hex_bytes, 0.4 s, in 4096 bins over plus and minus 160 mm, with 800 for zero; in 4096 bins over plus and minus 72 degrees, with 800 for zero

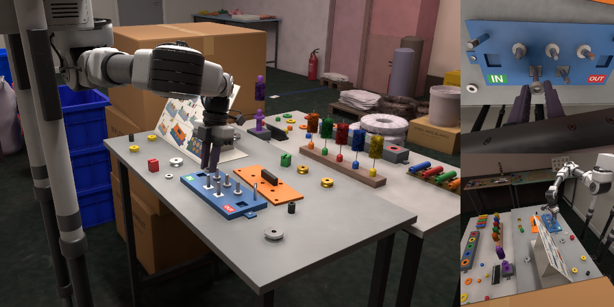R -59 471 1057, -14 98 -15, 74 0 -67, 22. Base. Camera 550, 0 38 93, 100 0 0

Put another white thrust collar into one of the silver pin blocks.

8217FE8B57FD8007F1FFF800800800
